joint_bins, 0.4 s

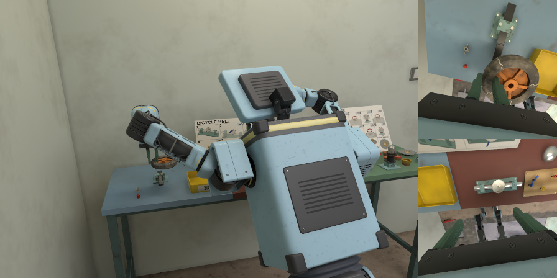R joints 150 24 -87 103 -62 98 -98, 428 -63 248, 0 0 -100, 0 -100 0, 110. L joints -8 130 34 83 121 -80 9, 549 440 164, 1 0 -100, -10 -99 0, 23. Torso joints 320. Base. Camera -804 589 669, 91 -29 -29, -31 -95 -4

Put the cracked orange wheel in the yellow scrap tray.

128 128 128 128 128 128 128 255 129 148 135 160 137 143 181 28 128 128 128 128
